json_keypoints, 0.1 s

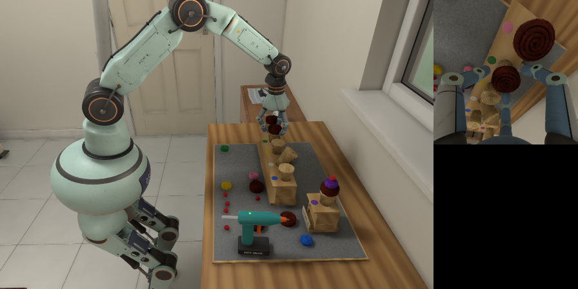R 547 118 909, 5 -1 -100, 100 -5 5, 62, tips 0 -39 146, 34 19 146, -34 20 146. Base. Camera 305 -843 1487, 1 83 -56, 100 -3 -3
{"arm": {"points": [540.8, 119.0, 1029.2, 506.2, 119.8, 907.2, 588.0, 116.0, 911.6], "thumb": [0.0, -39.0, 146.3], "index": [34.0, 19.5, 146.3], "middle": [-33.6, 19.5, 146.4]}, "base": [0.0, 0.0, 0.000]}

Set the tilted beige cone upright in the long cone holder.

{"arm": {"points": [540.7, 118.5, 1039.4, 505.6, 119.3, 917.3, 588.7, 115.4, 921.8], "thumb": [0.0, -40.0, 146.3], "index": [35.1, 19.9, 146.2], "middle": [-34.6, 20.2, 146.4]}, "base": [0.2, 0.0, 0.000]}
